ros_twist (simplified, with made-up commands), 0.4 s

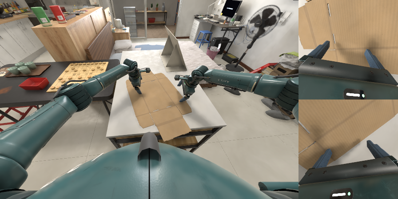R 594 -210 38, 32 17 -93, 94 0 33, 110. L 667 66 39, 33 -17 -93, -94 0 -34, 110. Base. Head 0 48. Camera 108 0 505, 67 0 -74, 0 -100 0

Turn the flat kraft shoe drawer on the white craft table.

right_twist: {linear: {x: 0.000, y: 0.000, z: -0.010}, angular: {x: 0.00, y: 0.00, z: 0.00}}
right_gripper: {position: 0.110}
left_twist: {linear: {x: 0.000, y: 0.000, z: -0.011}, angular: {x: 0.00, y: 0.00, z: 0.00}}
left_gripper: {position: 0.110}
cmd_vel: {linear: {x: 0.000, y: 0.000}, angular: {z: 0.000}}
head: {pan: 0.00, tilt: 0.00}
